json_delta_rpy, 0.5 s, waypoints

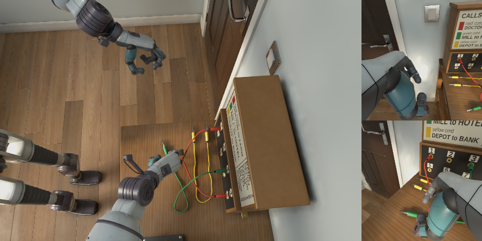R 598 47 69, -15 46 -87, 95 33 1, 14, tips 24 34 134, 26 83 135, 9 54 93. L 534 318 233, 18 -42 -89, -91 -41 0, 14, tips 24 -34 133, 26 -83 135, 9 -54 93. Base. Camera 649 -205 1078, 1 37 -93, 100 3 2

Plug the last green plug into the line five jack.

{"right": {"position": {"x": 3.8, "y": 27.4, "z": -54.9}, "rotation": {"roll": -0.3, "pitch": 0.4, "yaw": -0.7}, "thumb": {"thumb_x": -0.2, "thumb_y": -0.8, "thumb_z": -0.2}, "index": {"index_x": -0.1, "index_y": -0.2, "index_z": -0.1}, "middle": {"middle_x": 0.0, "middle_y": 0.0, "middle_z": 0.1}}, "left": {"position": {"x": 0.3, "y": 0.0, "z": -0.7}, "thumb": {"thumb_x": -0.1, "thumb_y": 0.5, "thumb_z": 0.3}, "index": {"index_x": -0.3, "index_y": 0.3, "index_z": 0.0}, "middle": {"middle_x": 0.0, "middle_y": -0.6, "middle_z": -0.5}}}
